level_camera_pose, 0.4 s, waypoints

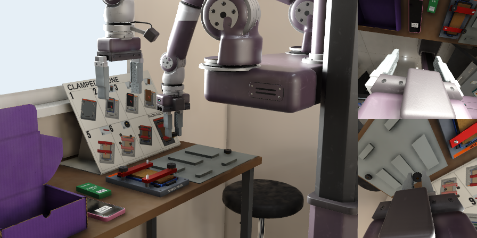R -16 391 1572, 1 100 0, -88 1 -48, 24. L -135 194 1175, 0 100 0, 64 0 77, 94. Base. Camera 497, 0 22 98, 100 0 0
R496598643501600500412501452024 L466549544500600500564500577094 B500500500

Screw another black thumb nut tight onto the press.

R481599622501600500444500417014
